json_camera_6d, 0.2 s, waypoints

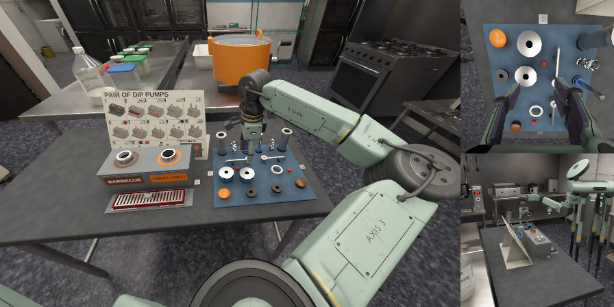R 64 -3 597, 0 72 69, -9 -69 72, 62. Base. Camera 1335, 0 -72 -69
{"arm": {"position": [0.064, -0.003, 0.597], "rotation": [-0.996, 0.062, -0.071, -0.094, -0.691, 0.717], "gripper": 0.062}, "base": [0.000, 0.000, 0.000]}

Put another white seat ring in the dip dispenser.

{"arm": {"position": [0.191, 0.033, 0.644], "rotation": [-0.995, 0.071, -0.073, -0.101, -0.688, 0.719], "gripper": 0.062}, "base": [0.000, 0.000, 0.000]}
